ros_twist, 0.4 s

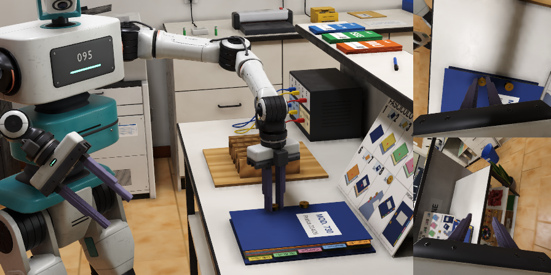R 495 -259 213, 70 31 -65, -45 -51 -73, 60. L 546 239 44, 0 0 -100, 42 91 0, 22. Base. Camera 1426 -1100 786, -60 73 -33, 78 62 -4

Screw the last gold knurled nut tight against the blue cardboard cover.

right_twist: {linear: {x: 0.000, y: 0.000, z: 0.000}, angular: {x: 0.00, y: 0.00, z: 0.00}}
right_gripper: {position: 0.060}
left_twist: {linear: {x: 0.000, y: -0.001, z: 0.000}, angular: {x: 0.00, y: 0.00, z: 1.13}}
left_gripper: {position: 0.034}
cmd_vel: {linear: {x: 0.000, y: 0.000}, angular: {z: 0.000}}
